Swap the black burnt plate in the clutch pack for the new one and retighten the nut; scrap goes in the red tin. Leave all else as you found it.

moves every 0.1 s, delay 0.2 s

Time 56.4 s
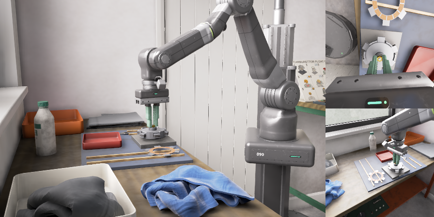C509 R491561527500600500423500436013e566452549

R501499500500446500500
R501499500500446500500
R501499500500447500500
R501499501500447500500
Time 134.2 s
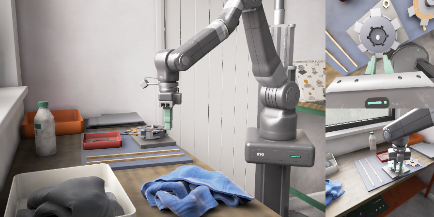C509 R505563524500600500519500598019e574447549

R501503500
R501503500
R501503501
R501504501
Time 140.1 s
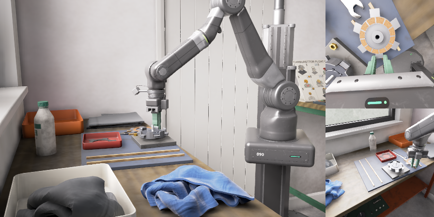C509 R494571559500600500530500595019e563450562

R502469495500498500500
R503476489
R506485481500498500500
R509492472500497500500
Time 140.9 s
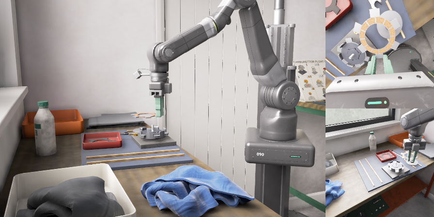C509 R499556543500600500524500597019e574445557

R511504466499498500500
R508509477
R505513487
R503514494
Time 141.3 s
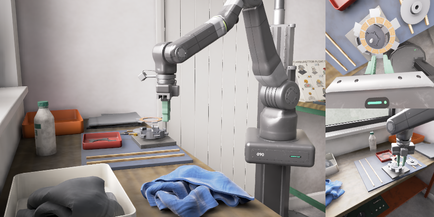C509 R504557527500600500520500598019e576446551

R502509499
hold
hold
hold
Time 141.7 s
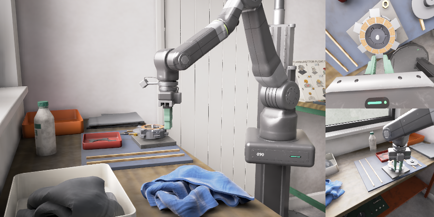C509 R505563524500600500520500598019e574447549

hold
R501501500
R501502500
R501504500
R501504500
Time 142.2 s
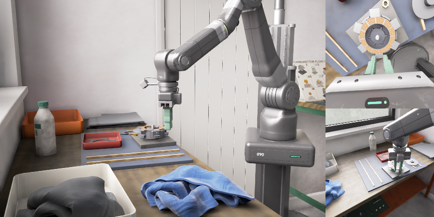C509 R505563524500600500520500598019e574447549

R501504500
R501504500
R500504501
R500503501
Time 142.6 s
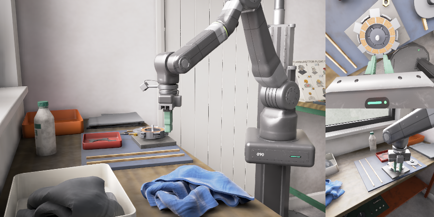C509 R505565524500600500520500598019e573448548

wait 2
R502500500
R502499500500501500510
R501499500
R501499500500500500500
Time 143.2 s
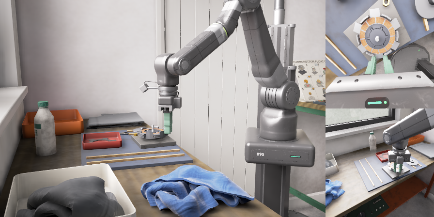C509 R505566524500600500520500598019e572448548

hold
R501498501
R500493501
R499487502500500501500
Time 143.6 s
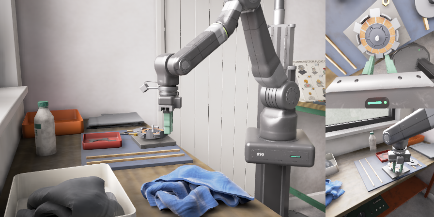C509 R505566524500600500521500598029e572448548

R496482507501501504500
R493481513503503507514
R489485519505504511500
R485490524506505514500
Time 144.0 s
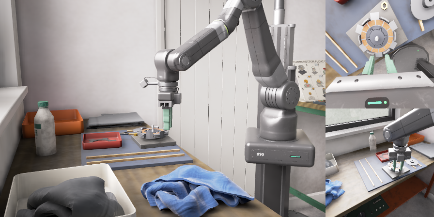C509 R503560526496600501522500598029e576446551

R483494528506506516500
R482497530507506517500
R482498530507505517500
R481498530507505517500
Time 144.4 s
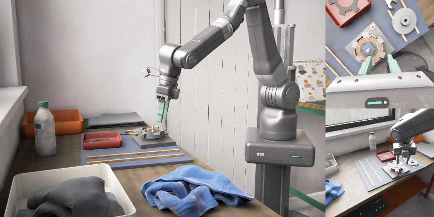C509 R496557537476596510530497595043e579443554

R482497531507506517500
R483497530506506517500
R483498530506506517500
R483499529507506516500
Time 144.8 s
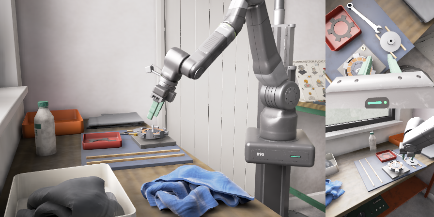C509 R488556550455586523539496592043e578443557

R485504525506505515500
R488509520505504514500
R493513512504503511500
R496513505502502507500
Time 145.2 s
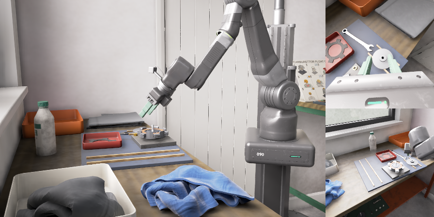C509 R481557561439572534547498588043e570446560

R499508502
hold
hold
hold
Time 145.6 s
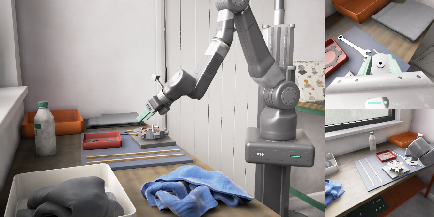C509 R479562564434565538550500587043e565449560

R500505500
R500510500501500501500
R500515500
R500516500
